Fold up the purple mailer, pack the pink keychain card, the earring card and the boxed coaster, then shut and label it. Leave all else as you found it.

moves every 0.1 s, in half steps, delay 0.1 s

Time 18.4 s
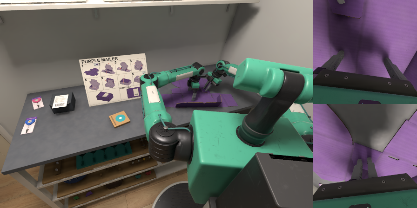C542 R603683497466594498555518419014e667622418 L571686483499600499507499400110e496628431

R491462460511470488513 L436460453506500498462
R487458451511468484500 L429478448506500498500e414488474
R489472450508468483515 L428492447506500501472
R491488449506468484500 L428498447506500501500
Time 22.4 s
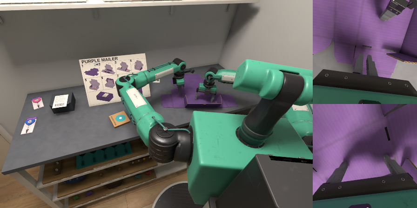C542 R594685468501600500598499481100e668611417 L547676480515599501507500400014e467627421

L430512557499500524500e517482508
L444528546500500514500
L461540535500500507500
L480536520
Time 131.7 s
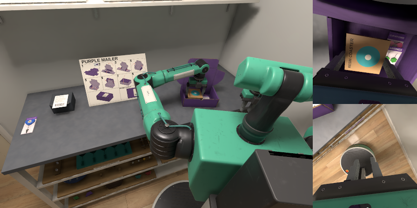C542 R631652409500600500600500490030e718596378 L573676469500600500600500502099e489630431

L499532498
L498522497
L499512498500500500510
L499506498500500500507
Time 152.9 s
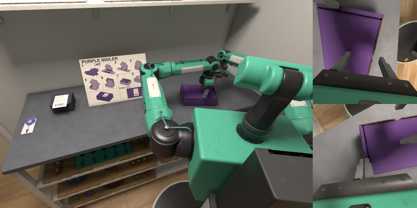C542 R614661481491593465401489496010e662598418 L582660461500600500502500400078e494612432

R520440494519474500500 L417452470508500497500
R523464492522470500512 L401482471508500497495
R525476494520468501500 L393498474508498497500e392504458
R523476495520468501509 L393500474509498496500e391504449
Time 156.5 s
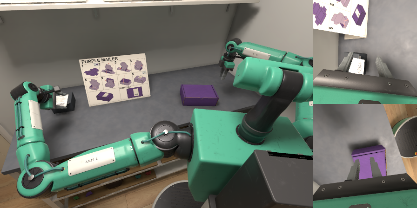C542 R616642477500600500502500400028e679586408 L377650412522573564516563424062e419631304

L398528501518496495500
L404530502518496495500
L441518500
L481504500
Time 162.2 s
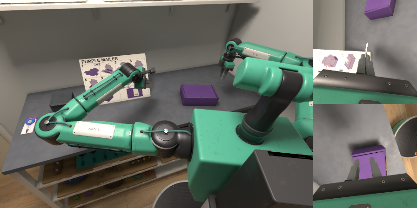C542 R616642477500600500502500400028e679586408 L496635447537568564506567426000e414619343

L607498522497504499500
L608498523498504501500e532470617
L609498522502504499500
L608500521504504500500
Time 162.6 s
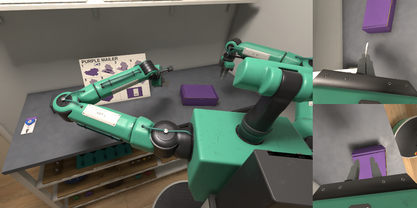C542 R616642477501600500502500400028e679586408 L519635452539568562504566425000e419614367

L608506521507502500500
L607508522510502501500
L608510521514502500500e568492602
L607514519516502499500e576496596
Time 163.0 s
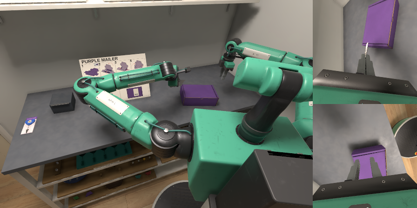C542 R616642477500600500502500400028e679586408 L542637458540565565503570428000e431610390

L607516519517500501500
L606516520520500501500
L606516520522500500500
L605518518522500500500
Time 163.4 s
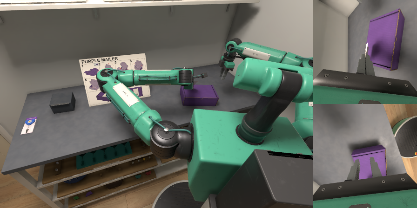C542 R616642477500600500502500400028e679586408 L568641463540554574502580440000e454612415

L605516518519500500500e601518568
L599514517519500500500
L563508509
L520504501506500501500
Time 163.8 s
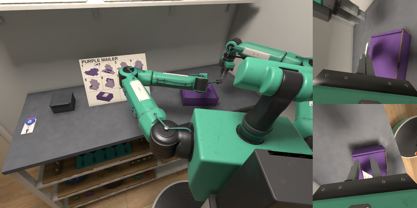C542 R616642477500600500502500400028e679586408 L586645466540546580502586449000e470615425

hold
hold
L499498498
hold
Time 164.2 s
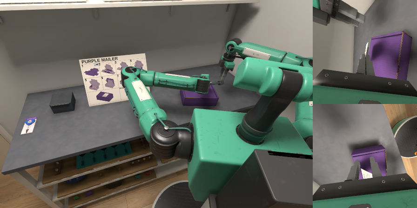C542 R616642477500600500502500400028e679586408 L587645467540545580502587451000e473616426

R483504499 L502510506
R453512501500498500500 L500528519
R431518504 L499538520497498499500
R425518505 L498534511
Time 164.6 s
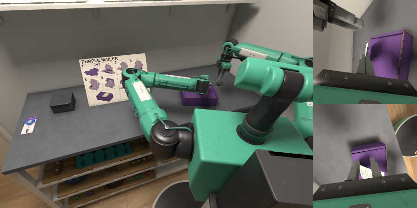C542 R608645478500600500503500400028e673587411 L587650470539545580502587450000e473619426

R430522502 L501532494500500500500
R438530500 L501538480e503522501
R450538499 L502542473
R464544499 L501540476
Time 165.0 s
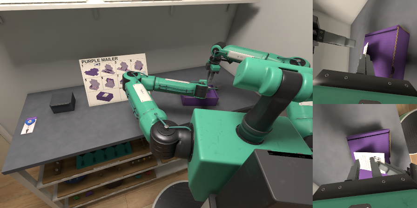C542 R594651479501600500502500400028e662591416 L587658467539545580502587450000e474624427

R473548498501500502500 L501534483
R475548497 L502528489
R481546496 L502520492
R491538497
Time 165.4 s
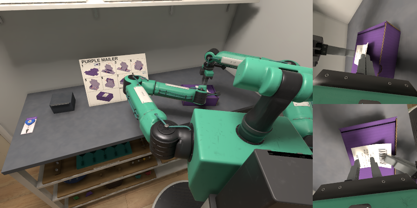C542 R589661479500600500502500400028e659595418 L587664465539545580502587450000e474628426

R500530496
R502522496e495506503
R502518499e495508503
R502516499
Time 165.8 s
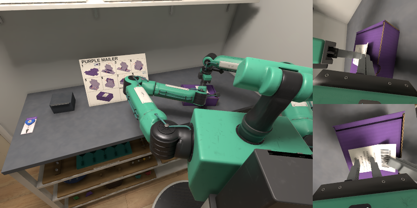C542 R589667479500600500503500400028e658598419 L587665465539545580502587450000e474629426

R502518499 L502494499500500500514
L502488503
L503486493
L503488475
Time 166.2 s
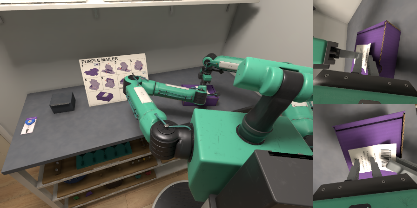C542 R589667479500600500502500400028e658598419 L587664465539546580502586450014e474628426

L497482454497500499500
L486472449490500499500e491476497
R501506497 L472460453481500500507
R501484497 L453450464475498502500
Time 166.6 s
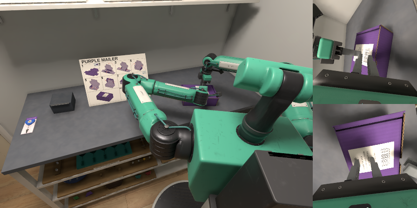C542 R589667479500600500502500400028e658599419 L584658455539551577503583444021e472624425

R502470477 L434446476471496502519
R503468441 L422448486467494504500
R502486430 L416454495468494506520
R503508448 L415458500468494506500
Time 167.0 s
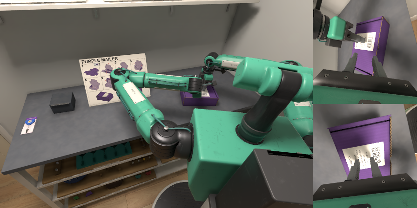C542 R589663469500600501503501400028e664594416 L568648452535568565503568427060e457613417

R502520473 L412462504467492507520e439464449
R502524489 L413462506468492509500e448466453
R502520496 L435468502475494506500e463478464
R502520496 L468482499
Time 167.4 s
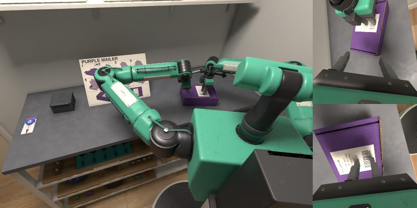C542 R589668466500600500502500400028e665596416 L551641453529582550504551414080e446607407

R501516497
R502518499 L502500499
R503498498
R503458498
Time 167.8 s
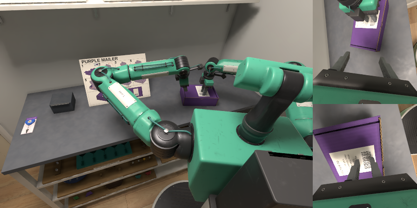C542 R589668466500600501502501400028e665596416 L550640453528583549504550413080e445606407

R515422497498500501510e507458486
R537408491e526454478
R561424487500500500522e548468474
R581442489e562480470
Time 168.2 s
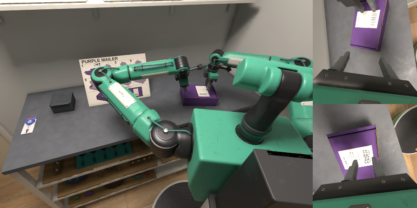C542 R596652465500600501502501400051e672587412 L550640453528582549504550413080e445606407

R591454489500500500515e567484467
R593458490e567488464
R592458488499500498514e562490463
R591456487e559490459
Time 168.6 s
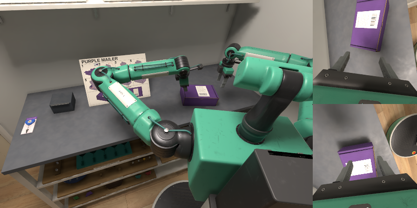C542 R613644463500600501502501400077e683584405 L550640453528583549504550413080e445606407

R570466491
R534482494
hold
hold
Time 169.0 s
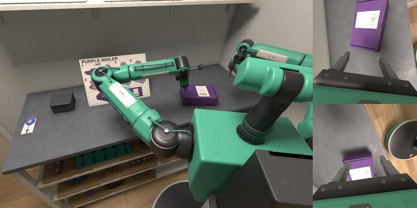C542 R624638461500600500502500400080e692583399 L550640453528583549504550413080e445606407

hold
hold
hold
hold
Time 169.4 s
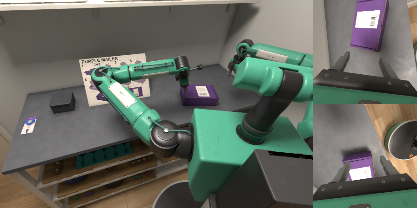C542 R624638461500600500502500400080e692583399 L550640453528583549504550413080e445606407

hold
hold
hold
hold
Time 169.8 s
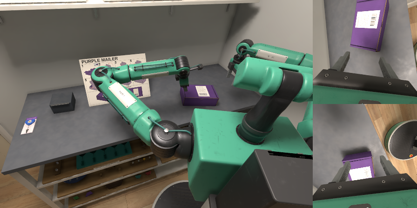C542 R624638461500600500502500400080e692583399 L550640453528583549504550413080e445606407

done
